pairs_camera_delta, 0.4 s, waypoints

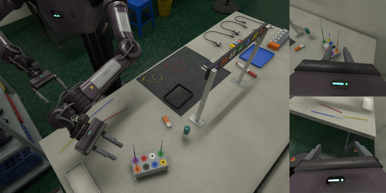R -456 -12 942, 66 73 17, -48 59 -66, 110. L -96 182 612, 82 55 17, -38 74 -55, 36. Camera 772, -5 -61 -79

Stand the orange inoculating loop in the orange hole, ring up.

R: position x=+0 y=+0 z=+0 rotation rx=-0.1 ry=+0.0 rz=+0.0 | L: position x=-26 y=-24 z=-14 rotation rx=+0.1 ry=+0.1 rz=+0.0 grip=+34
